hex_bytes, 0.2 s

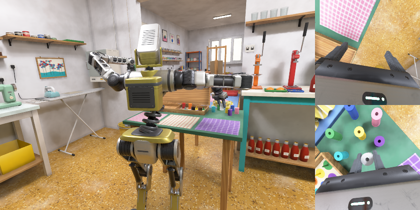R 491 323 1216, 37 91 22, 50 1 -87, 31. L -222 156 1369, 0 100 0, -97 0 25, 110. Base. Camera 399, -1 23 97, 100 5 0

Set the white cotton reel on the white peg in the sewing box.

80E7456B78168087BDC30800800800800800800000800800800
